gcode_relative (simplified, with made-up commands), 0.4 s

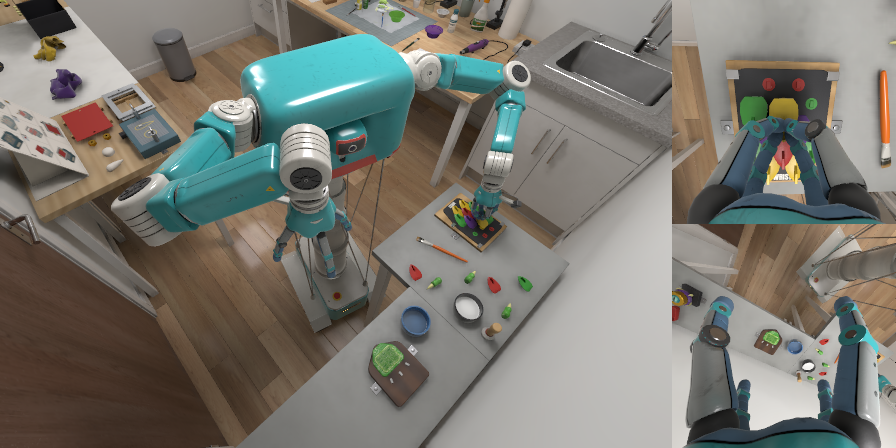R 410 -233 438, 0 0 -100, 0 100 0, 126, tips 0 -73 123, 72 0 123, 0 72 123, -72 0 123. L 372 393 63, 22 2 -98, 85 -50 18, 2, tips 0 6 123, 6 0 123, 0 -9 123, -9 0 124. Base. Camera 703 -340 965, -49 26 -83, 46 89 1

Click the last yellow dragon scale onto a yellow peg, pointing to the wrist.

T2 G91 G1 X0.7 Y0.0 Z-9.5 A-0.5 B-0.2 C-0.5 S0.0
